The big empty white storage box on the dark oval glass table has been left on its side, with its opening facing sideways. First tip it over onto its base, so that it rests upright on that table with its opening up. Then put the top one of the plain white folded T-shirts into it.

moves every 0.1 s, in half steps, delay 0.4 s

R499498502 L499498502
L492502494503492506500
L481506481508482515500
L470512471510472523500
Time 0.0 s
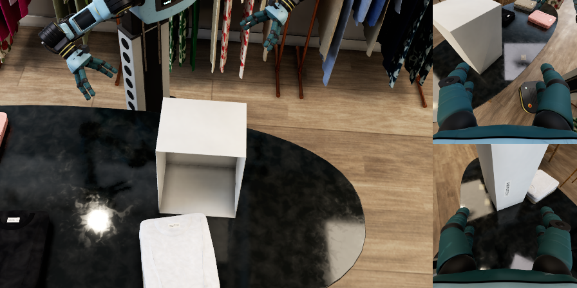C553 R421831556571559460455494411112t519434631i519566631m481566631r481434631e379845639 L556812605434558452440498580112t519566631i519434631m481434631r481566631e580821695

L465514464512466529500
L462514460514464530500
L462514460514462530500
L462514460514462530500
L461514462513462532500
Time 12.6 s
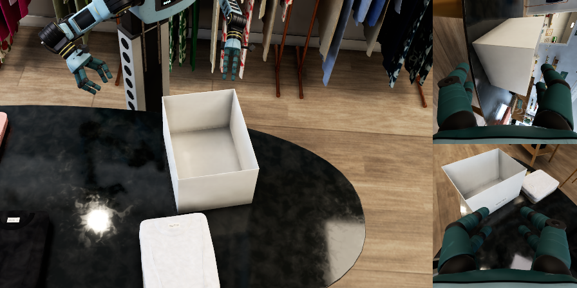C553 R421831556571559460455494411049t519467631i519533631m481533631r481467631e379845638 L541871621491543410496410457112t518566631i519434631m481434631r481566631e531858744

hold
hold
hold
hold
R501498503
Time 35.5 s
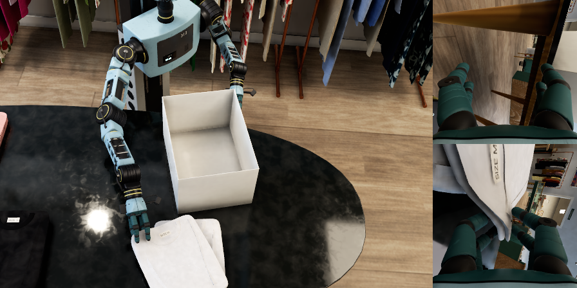C553 R462900446524544414522411460017t519485630i519518631m481518631r481484631e423885565 L547942622494542410497409458112t518566631i519434631m481434631r481566631e532931745

R501494503 L501496503
R501486503e504488500 L501488503e503490499
R501474503e503476499 L501476503e503478499
R500458504e503462499 L499462502e501464498
R500446504e503450499 L499450502e501454498
R500434504e503442499 L499436502e502448496
R500432504e503440499 L501434503e502446496
R500434504e503442499 L501438503e502446496
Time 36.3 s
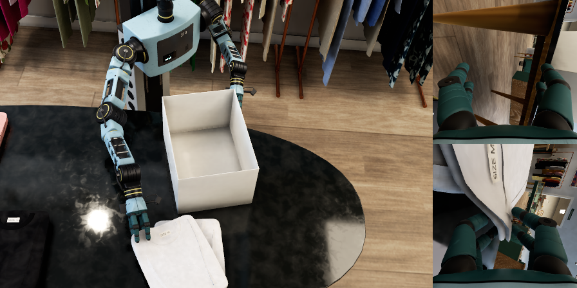C553 R462898446524545414522411460017t519485630i519518631m481518631r481484630e423882565 L548940622494542410497409458112t518566631i519434631m481434631r481566631e532928745

R500440504e503444499 L501442503e501446498
R499440502e503444499 L499444502e501446498
R501444503e503446499 L499446502e501446498
R500442504t500525487m500461474e503446499 L499446502e501446498
R500442504e502446501 L501444503e501446498
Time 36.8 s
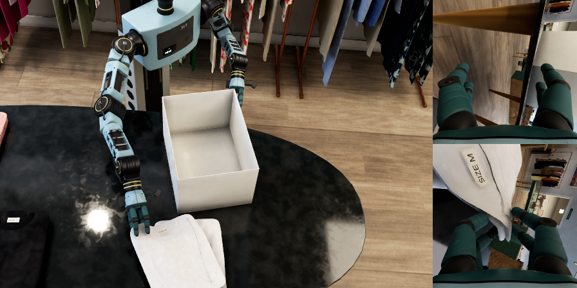C553 R462885446524545414522411460017t519485630i519518631m481518631r481484630e423871565 L547928622494542410497409458112t518566631i519434631m481434631r481566631e532917745

R500440504e503444499 L501444503e501446498
R500440504e503444499 L501444503e501446498
R500442504e503444499 L501444503e501446498
R500444504e503444499 L501446503e501446498
R500444504e503444499 L499446502e501446498
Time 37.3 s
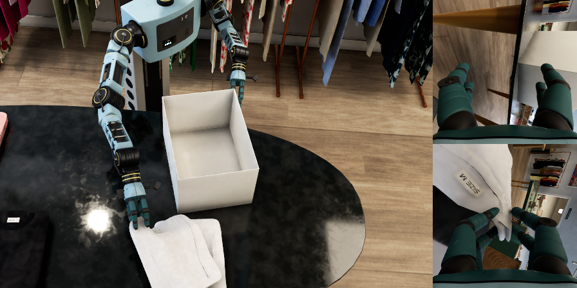C553 R462874446524545414522411460017t519485630i519518631m481518631r481484630e423859565 L547917622494542410497409458112t518566631i519434631m481434631r481566631e532906745

R500442504e503444499 L499444502e501446498
R500440504e503444499 L499444502e501446498
R500442504e503446499 L501446503e501446498
R500450504e503448499 L501454503e500446500
R500462504e502458501 L500466504e499452502
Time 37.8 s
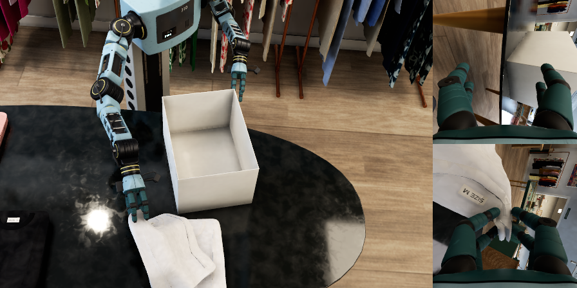C553 R462863446524545414522411460017t519485630i519518631m481518631r481484630e423848565 L547906622494542410497409458112t518566631i519434631m481434631r481566631e532895745

L500480504
hold
hold
hold
R498452517
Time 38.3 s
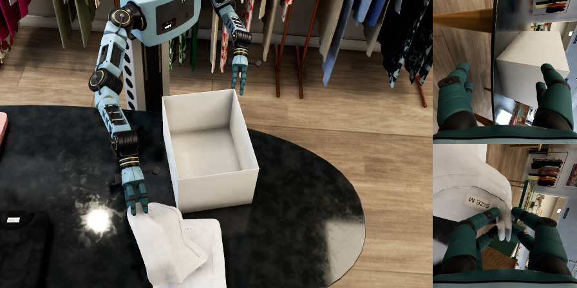C553 R462854446524545414522411460017t519485630i519518631m481518631r481484630e423839565 L547896622494542410497409458112t518566631i519434631m481434631r481566631e532884745

R496410529
R492376541499500497500
R492364545
R492362545
R493362544
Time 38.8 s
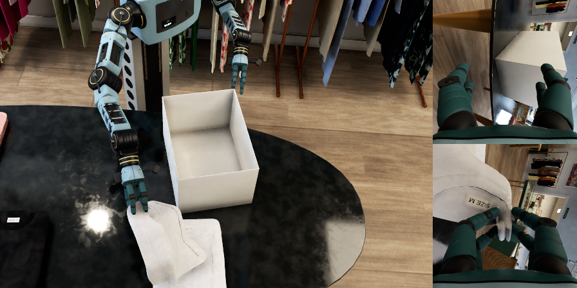C553 R462850447524545414522411460017t518485630i519518631m481518631r481484630e421838565 L548896622494543410497409458112t518566631i519434631m481434631r481566631e532884745

R494362546
R495364549
R497372557498502499500
R500382565496506498500e496462500
R506398580496510498500
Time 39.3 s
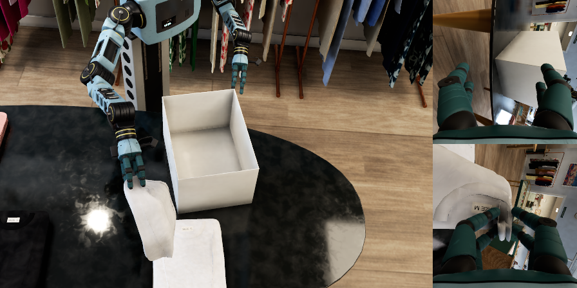C553 R460824455524545414521411460017t518485630i519518631m481518631r481484630e417831565 L548896622494542410497409458112t518566631i519434631m481434631r481566631e532884745

R509412591496514498500
R516430608496518498500
R522444618495522497500
R531456627495524497500t500524488i500460474
R539466629496524495500
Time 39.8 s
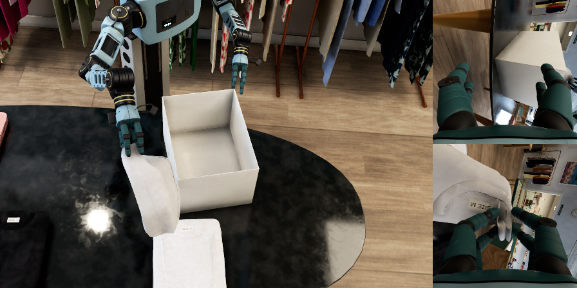C553 R460800467521544412520410460017t518485630i519518631m481518631r481484630e416824565 L548896622494542410497409458112t518566631i519434631m481434631r481566631e532884745

R549472627496524495500
R558478623496522498500
R568484619496520498500e561482491
R578488615496518498500e569476493
R582490606496514498500e570472496
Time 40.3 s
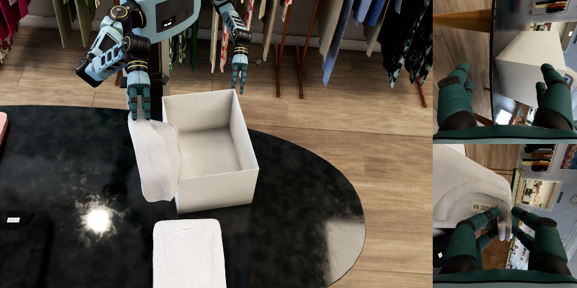C553 R465790491508540409512409461017t518485630i519518631m481518631r481484630e415824565 L547896622494542410497409458112t518566631i519434631m481434631r481566631e532884745

R583492600496512498500e543434504
R585494596498510499500e518388518 L499498502
R586498599499512497500e508354536
R582498602499514497500e522346552
R582498602499514497500m500460473r500536477e544354566
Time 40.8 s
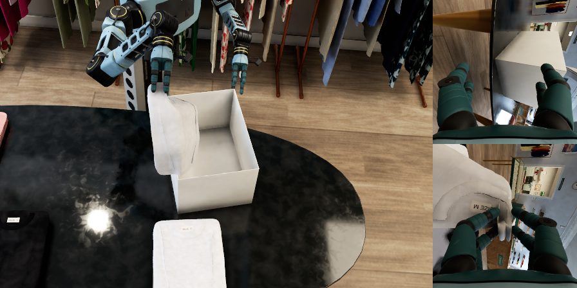C553 R479788513497538408507408462017t518485630i519518631m481518631r481484630e427818564 L548896622494542410497409458112t518566631i519434631m481434631r481566631e532884745

R566496584499512497500e547388561
R541496555e534432543
hold
hold
hold
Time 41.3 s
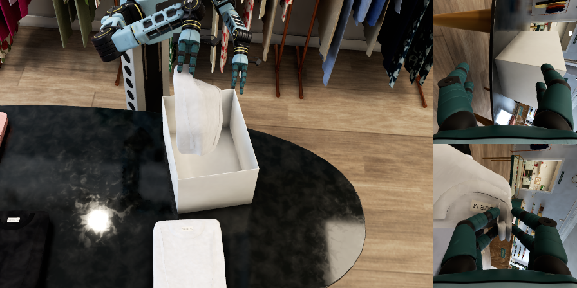C553 R498787534490536407503407463017t518485630i519518631m481518631r481484630e433790574 L548896622494542410497409458112t518566631i519434631m481434631r481566631e532884745

hold
hold
hold
R500528496513500500500e500498500
R503560490529500501500e499496502
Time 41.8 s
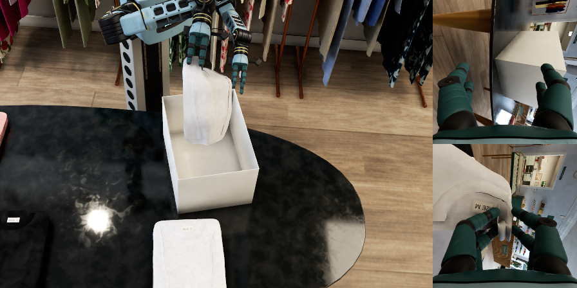C553 R501787538488537408502407463017t518485630i519518631m481518631r481484630e435787576 L548895622494542410497409458112t518566631i519434631m481434631r481566631e532884745

R505586487539500503500e499496502
R505598487542500502500e497496501
R505606487542500502500e497498501
R504612488540500501500e499510493
R505614487537500499500e504524484
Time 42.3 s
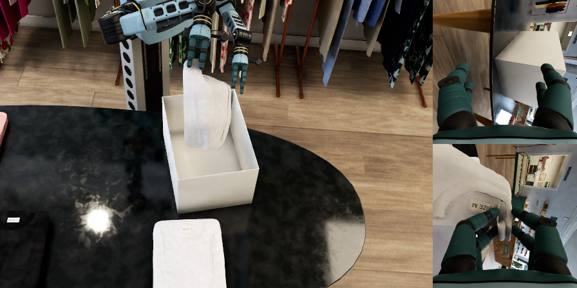C553 R502793537487545412503411454017t518485630i519518631m481518631r481484630e435786576 L548895622494542410497409458112t518566631i519434631m481434631r481566631e532884745

R507612481534502500500e508534480
R513602471528504499500
R518596457525506500500
R525582443519508499500
R530570439514510498500
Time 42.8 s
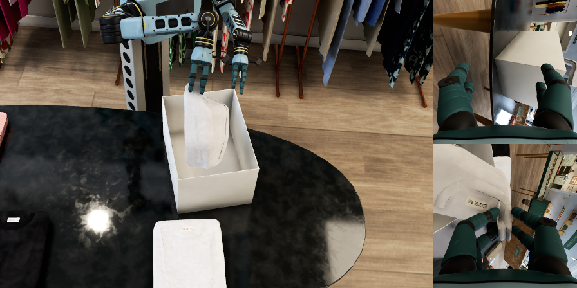C553 R503816534486568428504427431017t518485630i519518631m481518631r481484630e435789575 L548895622494542410497409458112t518566631i519434631m481434631r481566631e532884745

R530562443510510498500
R523560456507510499500
R509562478507506499500
R495564502505502498500e503520490
R479564527505498498500t500523489i500460473m500460472
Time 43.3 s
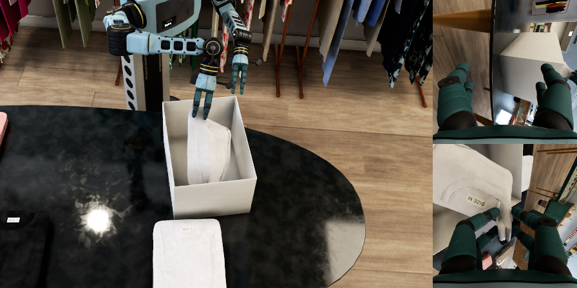C553 R508835524482578441500440420017t518485630i519518631m481518631r481484630e443797572 L548896622494542410497409458112t518566631i519434631m481434631r481566631e532884745

R467560550505494498500
R461558565507494499500
R459554574509492500500
R457550579509492500500
R456546581511492501500
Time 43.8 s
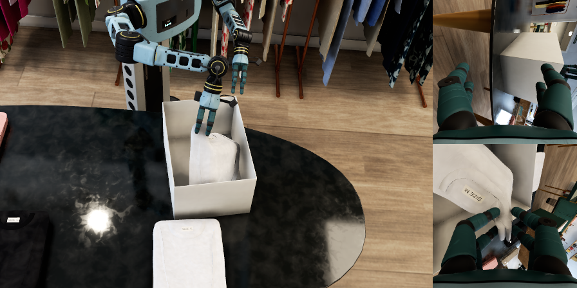C553 R508848523481581445497444417017t518485630i519518631m481517631r481484630e443801570 L548895622494542410497409458112t518566631i519434631m481434631r481566631e532884745

R457548577511490501500e460510495
R463554571512490502500e465520493
R469566558515488501500
R474578545517488502500
R479586532519488503500
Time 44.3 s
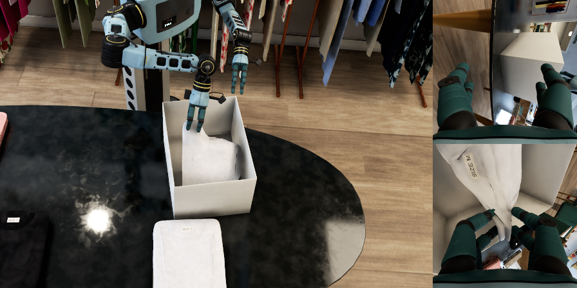C553 R500859538485584448502448415017t518485630i519518631m481517631r481484630e431804567 L548896622494542410497409458112t518566631i519434631m481434631r481566631e532884745

R483590525519488503500
R486590518517488502500
R491588513515490501500
R494584508513492500500e503532495
R494582503511494501500e509526496
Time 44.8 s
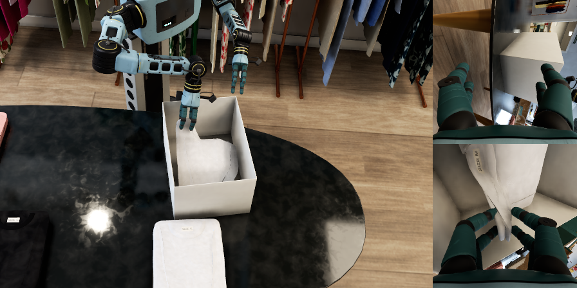C553 R494875548487589456510457410017t518485630i519518631m481517631r481484630e427811565 L548895622494542410497409458112t518566631i519434631m481434631r481566631e532884745

R496580500511494501500
R496574500509494500500
R498552499
R499528502503498499500
R499510502
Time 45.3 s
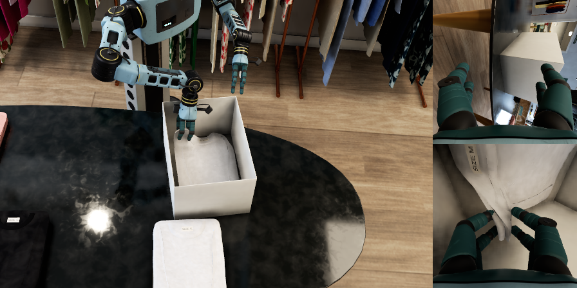C553 R493893549488593465516467407017t518485630i519518631m481517630r481484630e427817564 L548895622494542410497409458112t518566631i519434631m481434631r481566631e532884745

hold
hold
hold
R501506489
R502506479
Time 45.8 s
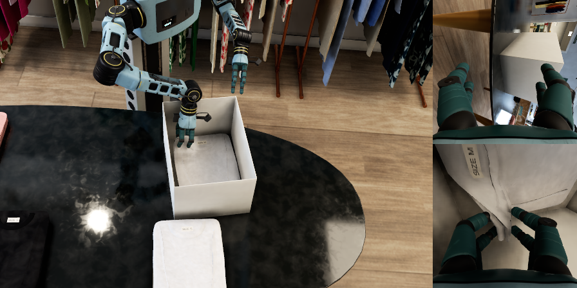C553 R493901549488594467518470406017t518484630i519518630m481517630r481484630e428820564 L547895622494542410497409458112t518566631i519434631m481434631r481566631e532884745

R503508472
R503508468
R501508476
hold
hold
hold
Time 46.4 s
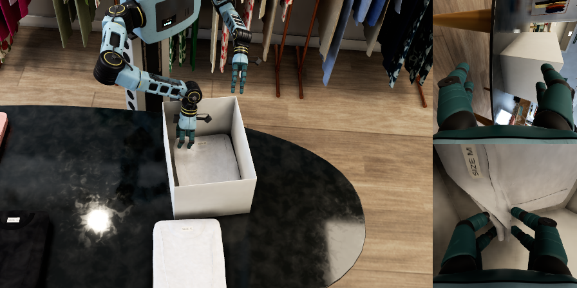C553 R493901547488594468518470406017t518484630i519517630m481517630r481484630e429820564 L548895622494542410497409458112t518566631i519434631m481434631r481566631e532884745

Rt500519492i500469483m500469482r500530484
Rt500507498i500489496m500488496r500511496
R498508495t500499500i500501500m500501500r500499500
Rt500497500i500503500m500503500r500497500
Rt500495500i500505500m500505500r500495500
Rt500484500i500516500m500516500r500485500
R497498501500500500500t500484500r500485500
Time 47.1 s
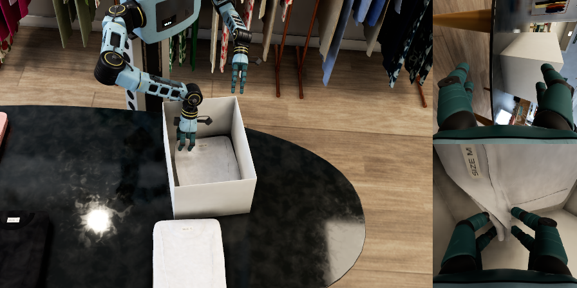C553 R494901545489594468519470406019t518483631i519518630m481518630r481482631e429820564 L548895622494542410497409458112t518566631i519434631m481434631r481566631e532884745

Rt500490500i500510500m500510500r500490500
hold
hold
R500500500
hold
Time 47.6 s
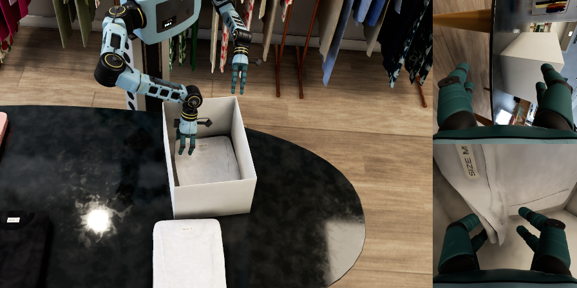C553 R493902544489594468518470406050t518466631i519533630m481532630r481468631e429821564 L548895622494542410497409458112t518566631i519434631m481434631r481566631e532884745

R499498502
hold
R499492502
R498470504500502500500
R497444505500504500500
R497420505500506500500e487466504
R497408505498506499500
R497396505496504500500
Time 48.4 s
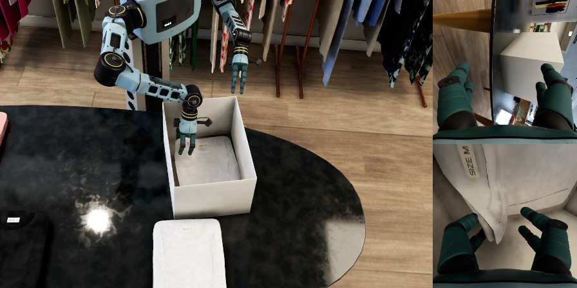C553 R493900544488594468518470406050t518467631i519533630m481533630r481467631e429820564 L548895622494542410497409458112t518566631i519434631m481434631r481566631e532884745

R499388506493504501500
R499376506491502500500
R497370505489502499500e489452512
R497364505487500500500e488450514
R495364506486500497500e487450516
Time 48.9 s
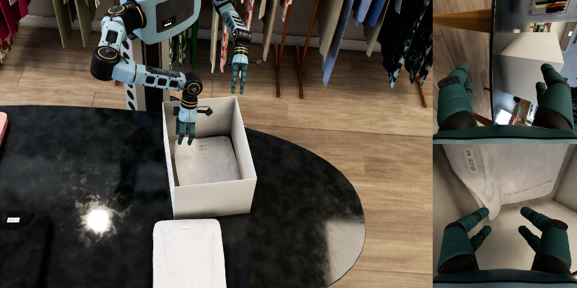C553 R493882545488593466515468406050t518467631i519533630m481533630r481467631e425813565 L548895622494542410497409458112t518566631i519434631m481434631r481566631e532884745

R488370510485496494500
R479380514482492491500
R464396522481486485500
R449410528478482482500
R438422533478476477500
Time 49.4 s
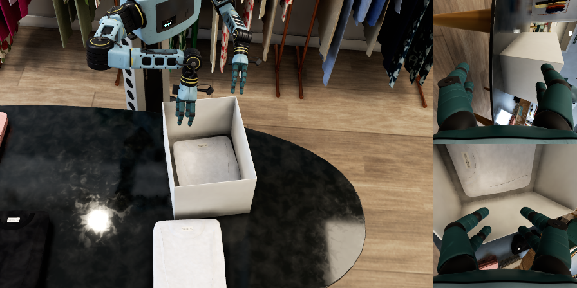C553 R492855546491590458514460410050t518467631i519533630m481533630r481467631e421804568 L548895622494542410497409458112t518566631i519434631m481434631r481566631e532884745

R437432535478474477500
R452452527484482483500
R474474516489490490500
hold
hold
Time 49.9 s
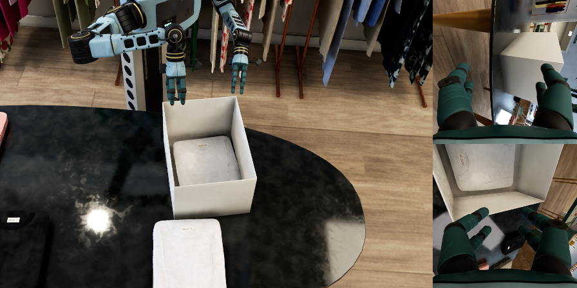C553 R483836551509583446520445419050t518467631i519533630m481533630r481467631e404805572 L548895622494542410497409458112t518566631i519434631m481434631r481566631e532884745

hold
hold
hold
hold
R497500501
